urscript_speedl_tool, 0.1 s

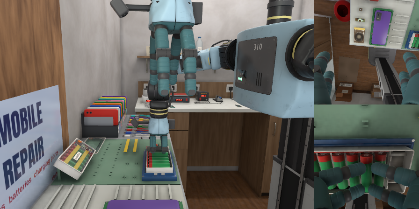R 7 318 713, 0 100 0, -2 0 100, 6, tips 18 -8 109, 19 14 109, -19 10 109, -19 -10 109. L 20 37 371, 0 100 0, -12 0 99, 112, tips 19 66 131, 19 -66 131, -19 -66 131, -19 66 131. Base. Camera 351, 0 20 98, 100 -1 0

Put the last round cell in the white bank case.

speedl(in_tool([-0.001, -0.004, 0.023, 0.00, 0.00, 0.00]), a=5) # right
rq_move(250) # right
set_thumb([0.000, 0.000, 0.000]) # right
set_index([0.000, 0.000, 0.000]) # right
set_middle([0.000, -0.014, 0.000]) # right
set_ring([0.000, 0.019, 0.000]) # right
speedl(in_tool([0.000, 0.000, 0.000, 0.00, 0.00, 0.00]), a=5) # left
rq_move(0) # left
set_thumb([0.000, 0.000, 0.000]) # left
set_index([0.000, 0.000, 0.000]) # left
set_middle([0.000, 0.000, 0.000]) # left
set_ring([0.000, 0.000, 0.000]) # left
set_base([0.000, 0.000, 0.00])
